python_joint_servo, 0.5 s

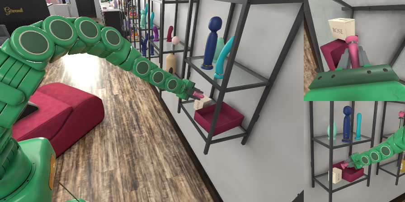R joints 9 14 -24 22 32 -4 87, 904 131 929, 86 -4 -52, 51 25 82, 27. Camera 410 -482 1416, 29 77 -57, 93 -36 0
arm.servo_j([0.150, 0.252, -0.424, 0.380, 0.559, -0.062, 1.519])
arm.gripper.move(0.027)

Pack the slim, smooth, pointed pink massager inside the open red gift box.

arm.servo_j([-0.073, 0.250, -0.235, 0.447, 0.711, -0.137, 1.787])
arm.gripper.move(0.022)
